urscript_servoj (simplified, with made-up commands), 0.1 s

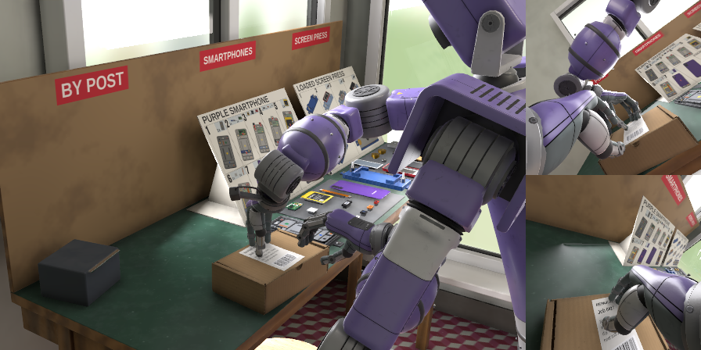R joints 107 7 -102 90 52 -102 132, 512 11 80, 1 0 -100, 69 -72 1, 31, tips 15 23 124, 21 67 125, 4 70 125, -13 72 121. L joints 44 30 -84 138 -59 -94 72, 364 25 120, 67 -1 -74, -74 1 -67, 34, tips 15 -22 125, 21 -71 125, 4 -71 125, -12 -72 122. Torso joints 419. Base. Camera -130 1001 662, 51 -79 -34, -84 -54 2
right: servoj([1.8756, 0.1183, -1.7827, 1.5689, 0.9097, -1.7751, 2.3026])
right: rq_move(173)
right: set_thumb([0.015, 0.023, 0.124])
right: set_index([0.021, 0.067, 0.125])
right: set_middle([0.004, 0.070, 0.125])
right: set_ring([-0.013, 0.072, 0.121])
left: servoj([0.7665, 0.5302, -1.4656, 2.4079, -1.0252, -1.6350, 1.2625])
left: rq_move(164)
left: set_thumb([0.015, -0.022, 0.125])
left: set_index([0.021, -0.071, 0.125])
left: set_middle([0.004, -0.071, 0.125])
left: set_ring([-0.012, -0.072, 0.122])
set_torso([0.419])
set_base([0.000, 0.000, 0.0000])

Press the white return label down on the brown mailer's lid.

right: servoj([1.8695, 0.1199, -1.7861, 1.5555, 0.9088, -1.7605, 2.2928])
right: rq_move(151)
right: set_index([0.022, 0.080, 0.126])
right: set_middle([0.004, 0.073, 0.126])
left: servoj([0.7682, 0.5278, -1.4634, 2.4050, -1.0216, -1.6340, 1.2621])
left: rq_move(166)
left: set_thumb([0.015, -0.024, 0.125])
left: set_index([0.021, -0.070, 0.125])
left: set_middle([0.004, -0.070, 0.125])
left: set_ring([-0.012, -0.070, 0.122])
set_base([0.000, 0.000, 0.0001])
